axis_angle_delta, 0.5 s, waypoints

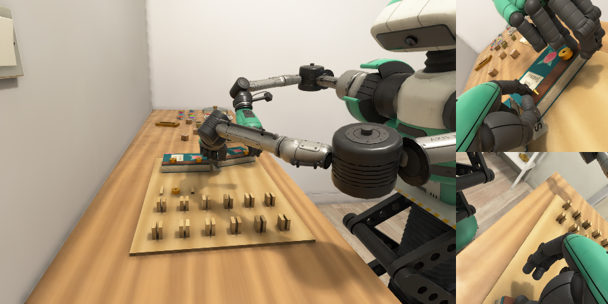R 442 -259 54, -1 7 -100, -18 98 7, 28, tips 17 26 124, 24 69 126, 6 70 125, -10 40 66, -21 39 59. L 561 -203 23, -2 -26 -97, 6 96 -26, 0, tips 33 -78 95, 28 -110 121, 5 -40 64, -10 -37 58, -22 -38 54. Base. Camera 626 559 330, -12 -94 -32, -99 11 3

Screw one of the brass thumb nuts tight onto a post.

right position: 0.2 -0.2 1.4; rotation: -0.08 -0.35 0.93 1.0; gripper: 4.9; thumb: -2.2 -2.1 -0.2; index: 0.0 0.0 0.0; middle: 0.0 0.1 0.0; ring: 0.0 0.0 0.0; little: 0.0 0.0 -0.1
left position: -0.1 0.0 -0.7; rotation: 0.77 -0.05 -0.64 1.7; thumb: 0.0 -0.1 0.0; index: 0.5 1.2 0.3; middle: 0.0 0.0 0.0; ring: 0.0 0.0 0.0; little: 0.0 0.0 0.0
base: 0.0 0.0 0.0
